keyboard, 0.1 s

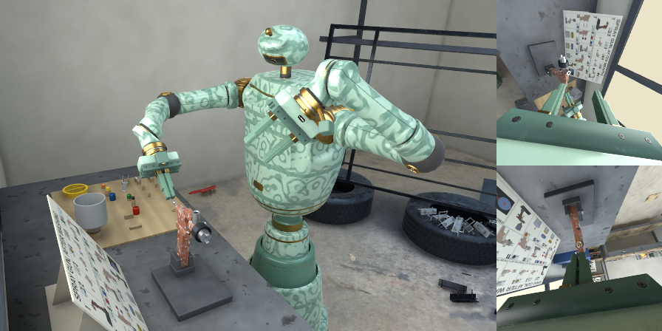R -197 485 964, 40 63 -66, 85 1 52, 3. L 35 273 778, -71 71 -4, -68 -70 -22, 52. Base. Camera 708, 2 37 93, 100 -4 0

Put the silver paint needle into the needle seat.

R> d3 s4 x2
